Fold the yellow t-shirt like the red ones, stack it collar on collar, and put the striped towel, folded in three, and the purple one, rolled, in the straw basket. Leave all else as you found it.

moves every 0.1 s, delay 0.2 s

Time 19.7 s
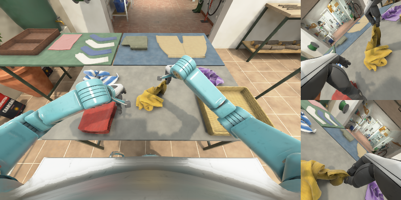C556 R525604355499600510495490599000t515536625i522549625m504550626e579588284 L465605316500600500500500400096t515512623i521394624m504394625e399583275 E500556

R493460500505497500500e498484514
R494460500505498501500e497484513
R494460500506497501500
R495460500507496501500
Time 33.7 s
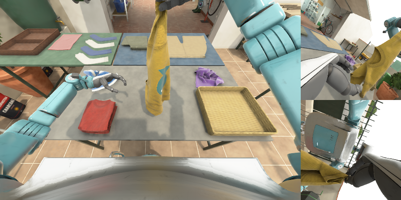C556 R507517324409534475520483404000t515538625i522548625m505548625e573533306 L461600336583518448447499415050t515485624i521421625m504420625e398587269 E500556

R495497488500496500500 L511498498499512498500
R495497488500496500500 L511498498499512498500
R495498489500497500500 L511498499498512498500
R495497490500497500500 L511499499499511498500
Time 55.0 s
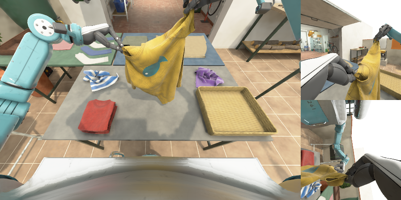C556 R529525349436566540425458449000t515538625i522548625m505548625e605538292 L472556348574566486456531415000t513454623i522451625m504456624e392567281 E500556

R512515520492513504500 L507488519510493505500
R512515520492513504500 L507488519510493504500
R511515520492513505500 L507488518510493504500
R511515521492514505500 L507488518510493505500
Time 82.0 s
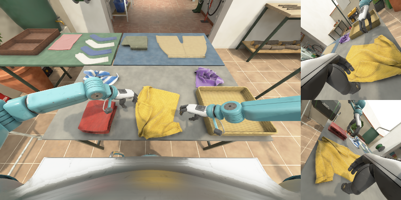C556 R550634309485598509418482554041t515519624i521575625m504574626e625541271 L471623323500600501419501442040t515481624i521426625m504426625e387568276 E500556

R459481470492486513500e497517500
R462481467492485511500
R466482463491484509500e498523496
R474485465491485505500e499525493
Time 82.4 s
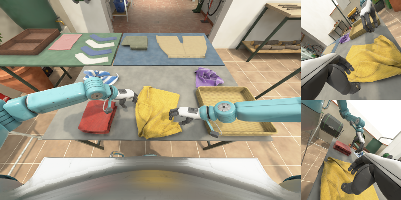C556 R532627299465594496414470541041t515519624i521575625m504574626e624547271 L471623323500600501419501442040t515481624i521426625m504426625e387568276 E500556

R483489471493487501500e499524492
R490494477495490497500e498523491
R496499484496495492500e498523489
R502502493498500489500e498521488
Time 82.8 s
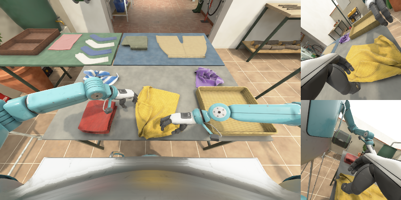C556 R521621284462589477409468526041t515519624i521575625m504574626e623557269 L471623323500600501419501442040t515481624i521426625m504426625e387568276 E500556

R506505503501505487500e499520487
R511507513503511485500e499519486
R515506521504516485500e499517485
R519504526505520486500e499515484
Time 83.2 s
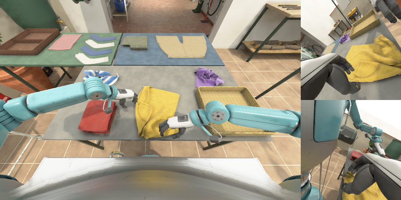C556 R522621280476593473405482525041t515519624i521575625m504574626e622566264 L471623323500600501419501442040t515481624i521426625m504426625e387568276 E500556

R522503529506523487500e500514483
R524501530506525489500e500512484
R525498530506526491500e500510486
R525496527507524492500e500508487
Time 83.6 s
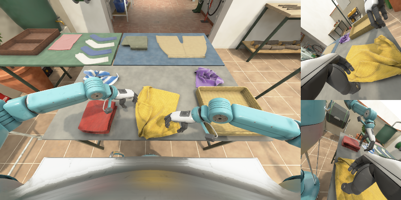C556 R530624290490598484413499550041t515519624i521575625m504574626e622572257 L471623323500600501419501442040t515481624i521426625m504426625e387568276 E500556

R523495523507522494500e500507489
R520495519506518496500e500505491
R516495514504514497500e500504493
R511496509503509498500e500502495 L500500500
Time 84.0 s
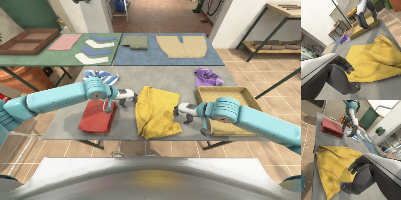C556 R541623302497600495436502577041t515519624i521575625m504574626e622576252 L471623323500600501419501442040t515481624i521426625m504426625e387568276 E500556

R506498505502505499500
hold
hold
hold
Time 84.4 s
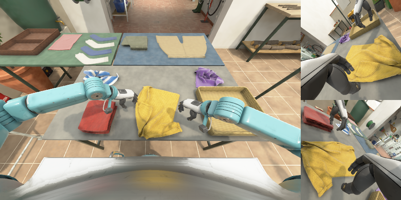C556 R546621307500600500449500586041t515519624i521575625m504574626e622577250 L471624323500600501419501442040t515481624i521426625m504426625e387568276 E500556

R497502498500499500500t500501500m500499500 L502502501t500496500i500504500m500504500
R493505497t500507499i500496499m500497499 L505504502500499500500t501491499i500506499m500503499
R488509494500498500500t500502500i500498500m500498500 L510508504t500498500i500502500m500502500
R483513492500496500500t500506499i500496499m500497499 L514512506500499500500t500495499i500504499m500502499
R477518489500495500500t501512498i500492499m500495499 L518515508500498500500t501485497i500510498m500506499
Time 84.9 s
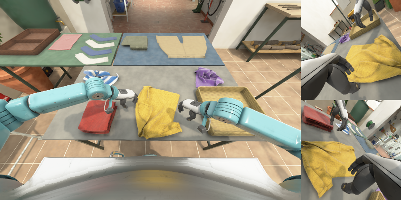C556 R545622306500600500448500586038t515520624i521574625m504574625e622578250 L472624324500600501419500441035t515478624i521429625m504428625e388568277 E500556

R473520487500494500500t500499500i500500501m500501500 L521517509500498500500t500498500i500501500m500501500
R472521486500494500500m500502501 L522519510500498500500t500491498i500505499m500503499
R472521487500494500500m500503501 L522519510500497500500t499509502i500494502m500497501
R472521487500494500500 L522518510500497500500m500498501e523511510
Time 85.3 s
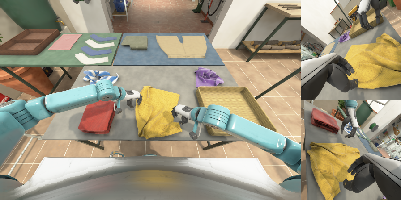C556 R536629302500600500443500582024t516529623i521568624m504569624e616586250 L479630327500600500421500439018t516467622i521436624m504432624e395573280 E500556

R472521487500494500500t500498501 L522518510500498500500i500495501
R474521487500495500500 L520518509500498500500
R477521488500496500500 L518518508501498500500t500502500
R482520491500497500500 L514518506
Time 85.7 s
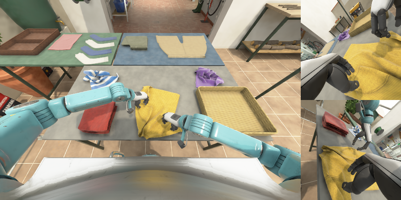C556 R523639296500600500435500576036t515521624i521572626m504572625e605596249 L490639331500600499423499436031t515475624i521430625m504430625e408580285 E500556

R486519494500498501500 L511517504500499500500
R490519495 L507516504
R494518497500499500500 L505516503
R496516498 L504514502
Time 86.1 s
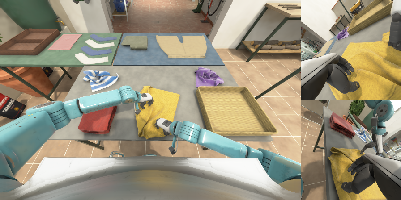C556 R516646292500600500432500574036t515521625i521572626m504572625e600600248 L495646334500600500424500435032t515477624i521430625m504430625e413583286 E500556

R497513499 L503512501
R498509499 L502508501
R498506499 L501505500
hold
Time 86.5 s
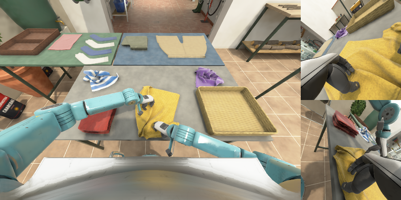C556 R514654291500600500432500573036t515521625i521572626m504572625e598602246 L497652335500600499424499435032t515477624i521430625m504430625e417585285 E500556

L500501500
hold
hold
Ri501501499
hold
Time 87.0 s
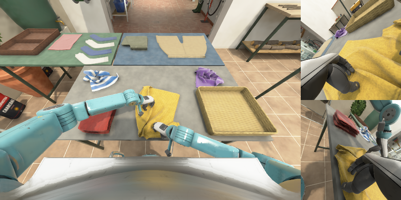C556 R513655291500600500432500573036t515521625i521572626m504572625e597602246 L497653335500600500424500435032t515477624i521430625m504430625e418586285 E500556

L500502500
R500501500 L500503500
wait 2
Ri500500501
hold
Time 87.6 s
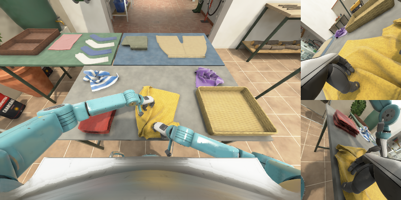C556 R513655291500600500432500573036t515521625i521573625m504572625e597602245 L497654335500600500424500435032t515477624i521430625m504430625e418586285 E500556

hold
Rt500506500i500496500m500495500 Lt500495500i500504500m500505500
Ri500494500
Rt500506500i500494500m500495500 Li500504500m500505500
Rt500505500i500494500m500495500 Lt500496500i500504500m500505500
Rt500505500i500494500m500495500 Lt500496500i500504500m500505500
Rt500505500i500494500m500495500 Li500505500m500505500
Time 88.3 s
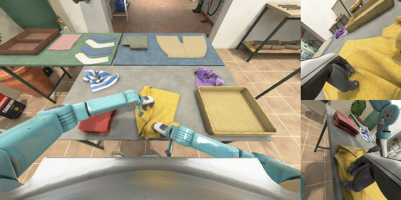C556 R513655291500600500432500573026t515526625i521568626m504568625e597602245 L497654335500600500424500435024t515473624i521434625m504434625e418586285 E500556

Rt500505500i500494500m500495500 Lt500496500i500505500m500505500
Rt500505500i500493500m500495500 Lt500496500i500505500m500505500
Rt500506500i500493500m500495500 Lt500496500i500505500m500505500
Rt500506500i500493500m500495500 Lt500496500i500505500m500505500
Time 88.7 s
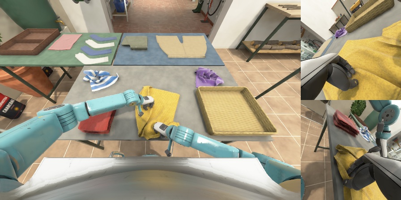C556 R513655291500600500432500573015t515531625i521561626m504562625e597602245 L497654335500600500424500435015t515469624i521439625m504440625e418586285 E500556

Rt500506499i500492499m500495500 Lt500496500i500505500m500505500
Rt500506500i500492499m500495500 Lt500496500i500505500m500505500
Rt500506500i500492498m500495500 Lt500496500i500506500m500505500
Rt500506500m500494500 Lt500495500i500506500m500506500
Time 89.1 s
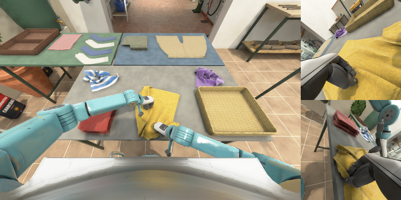C556 R513655291500600500432500573003t515537625i522554626m504556626e597602246 L497654335500600500424500435005t515464624i521444626m504446626e418586285 E500556

Rt500505499i499497499m500494499 Lt500495500i500506499m500505500
Rt500504498m500494499 Lt500495500
Rt502520493i498487495m500494497 Lt500494500i500504499
Rt504534485i497479490m501491494 Lt500493499
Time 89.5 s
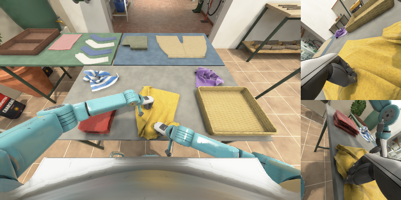C556 R513655291500600500432500573000t515538626i522551626m504552626e597602246 L497654335500600500424500435000t515461625i521450626m504452626e418586285 E500556

Rt506544477i496473485m501487492 Lt500494499i499502499
Rm501487492 Lt502483493i498512495m500506496
Lt504469485i497521490m501511494
Lt506460477i496526486m501513492
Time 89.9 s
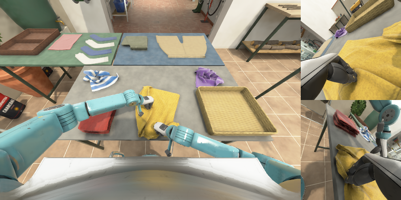C556 R513655291500600500432500573000t514539626i522549625m505551626e597602246 L497654335500600500424500435000t515459626i522450626m504452626e418586285 E500556

Ri496473485
hold
Lt507465479
hold
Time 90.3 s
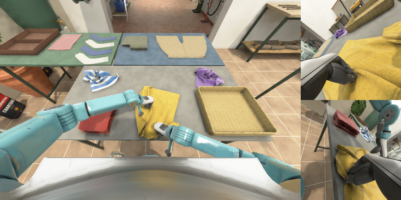C556 R513655291500600500432500573000t514539625i522550625m505551626e597602246 L497654335500600500424500435000t513455624i522453625m504455625e418586285 E500556

hold
R500500500 L499498500
R501499501 L498495500
R502497501 L496490499
R502495502 L495485499
R502493502 L494480498
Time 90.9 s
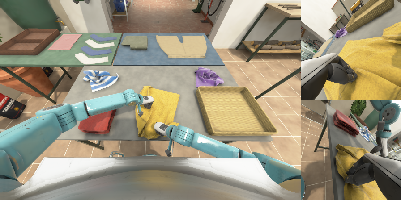C556 R514655291500600500432500573000t514539625i522550625m505551626e597602246 L497653335500600500424500435000t514454624i522453625m505455625e417586285 E500556

R502492502 L492478498
R502492502 L493480498t502503501i499498501m500497501
R502493502 L494483499i499497501m500495501
R502496501 L496488499m500496500e494492503
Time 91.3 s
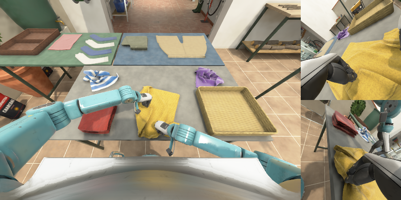C556 R515651292500600500432500573000t514539625i522550625m505551626e599601247 L493643334500600500424500435000t514455624i522452625m505454625e412582285 E500556

R501497500 L497493500t501499500
L499497500t501493498i499506498m500500499
Lt501493497i500505498
Lt501497499i500503499m499500500
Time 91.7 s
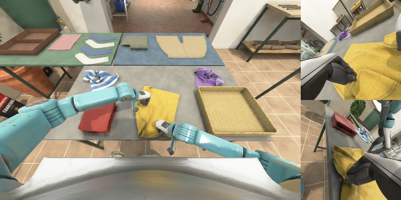C556 R515650292500600500432500573000t514539625i522550625m505551626e599600247 L492640334500600500424500435000t514457625i521448626m504451625e410580286 E500556

Lt501499499i500501499m499499500
Lt501499499i500499500
hold
Lt501498499
Lt501497499i500499500m501501500
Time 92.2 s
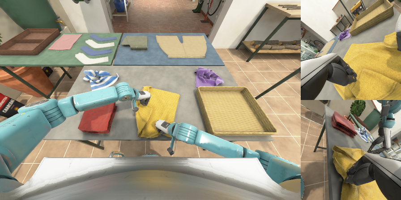C556 R515650292500600500432500573000t514539625i522550625m505551626e599600247 L492640334500600500424500435000t513459624i521451625m503450625e410580286 E500556

Lt501496499
hold
Lt501497499i501498500
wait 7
L500503499t501499499i501496501m500499500
L501506498t500509500i502486502m499489501
L502511496t500523500i502474502m499476501
L502513496t501529500i501470502m500473501
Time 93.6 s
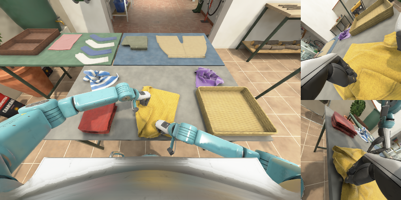C556 R515650292500600500432500573000t514539625i522550625m505551626e599600247 L492641333500600500424500435000t513460624i522451625m504450625e410580286 E500556

L501512496t501522500i500477500m500481500
L501508498i498487498m501489499
L501504499
Lt500501500
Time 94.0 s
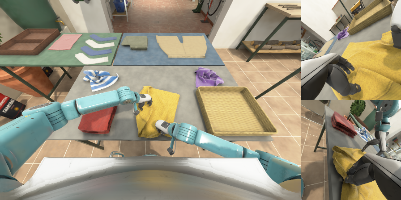C556 R515650292500600500432500573000t514539625i522550625m505551626e599600247 L493645332500600500424500435049t514486624i523421628m504423626e411582284 E500556

Lt501500500
Lt501499500i500500499
hold
L499502500t500499500i499501499
L499504500
L500507500
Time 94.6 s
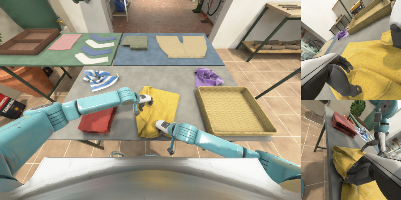C556 R515650292500600500432500573000t514539625i522550625m505551626e599600247 L493646332500600500424500435054t515488624i522419625m504419625e411583284 E500556

L500511500
L500514500
L500515500
L500513500
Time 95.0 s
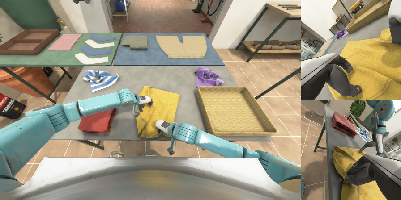C556 R515650292500600500432500573000t514539625i522550625m505551626e599600247 L493650332500600500424500435053t515487624i521420625m504419625e412584284 E500556

L500509500
L500505500
hold
hold
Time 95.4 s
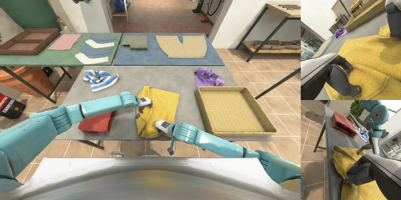C556 R515650292500600500432500573000t514539625i522550625m505551626e599600247 L493654332500600500424500435053t515487624i521420625m504419625e413586283 E500556

hold
Lt500495500i500505500m500505500
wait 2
Lt500496500i500504500m500505500
Lt500496500i500504500m500505500
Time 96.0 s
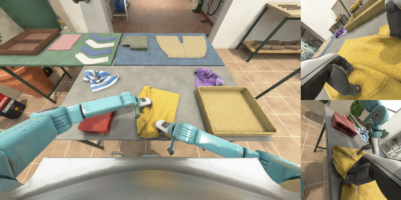C556 R515650292500600500432500573000t514539625i522550625m505551626e599600247 L493654332500600500424500435046t515484624i521424625m505423625e413586283 E500556

Li500504500
Lt500496500i500504500m500505500
Lt500496500i500504500m500505500
Lt500496500i500504500m500505500
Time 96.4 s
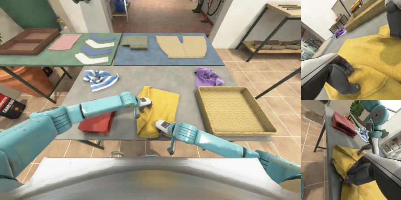C556 R515650292500600500432500573000t514539625i522550625m505551626e599600247 L493654332500600500424500435039t515481624i521428625m505428625e413586283 E500556

Lt500496500i500504500m500505500
Lt500495500i501504500m500505500
Lt500495500i501504500m500505500
Lt500495500i500504500m500505500
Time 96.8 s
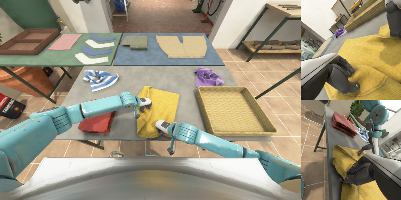C556 R515650292500600500432500573000t514539625i522550625m505551626e599600247 L493654332500600500424500435030t515478624i521432625m505434625e413586283 E500556

Lt500495500i500504500m500505500
Lt500495500i500504500m500505500
Lt500495500i500504500m500505500
Lt500494500i500504500m500506500
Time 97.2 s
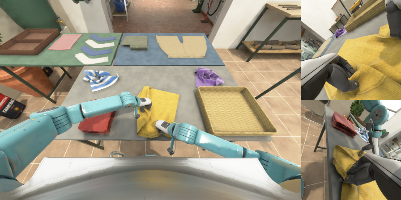C556 R515650292500600500432500573000t514539625i522550625m505551626e599600247 L493654332500600500424500435020t515473625i521437625m505439626e413586283 E500556

Lt500494500i500504501m500506500
Lt500494499i500504500m500506499
Lt500493499i500505500m500507499
Li500507499m500506499
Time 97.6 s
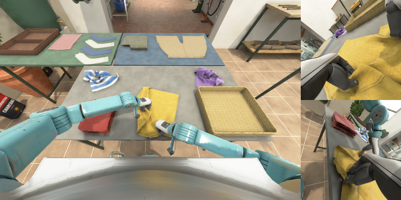C556 R515650292500600500432500573000t514539625i522550625m505551626e599600247 L493654332500600500424500435010t515468625i521441626m505445626e413586283 E500556

Lt500495500i500506500m500506500
Lt500499500i500506500m500506499
Li500506499m500502499
Lt501489497i499506498m500505497
